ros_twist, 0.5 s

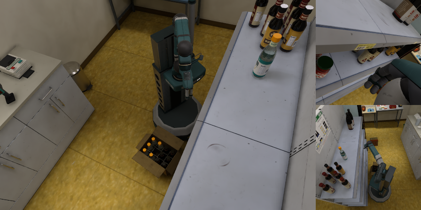R 407 -199 1216, -5 3 -100, 85 -53 -5, 54, tips 15 12 124, 21 81 125, 4 81 125. Base. Camera 900 -599 2104, -49 21 -85, 53 84 -10

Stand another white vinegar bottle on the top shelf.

twist: {linear: {x: 0.000, y: 0.000, z: -0.021}, angular: {x: 0.00, y: 0.00, z: 0.00}}
gripper: {position: 0.054}
thumb: {thumb_x: 0.000, thumb_y: 0.000, thumb_z: 0.000}
index: {index_x: 0.000, index_y: 0.000, index_z: 0.000}
middle: {middle_x: 0.000, middle_y: 0.000, middle_z: 0.000}
cmd_vel: {linear: {x: 0.000, y: 0.000}, angular: {z: 0.000}}
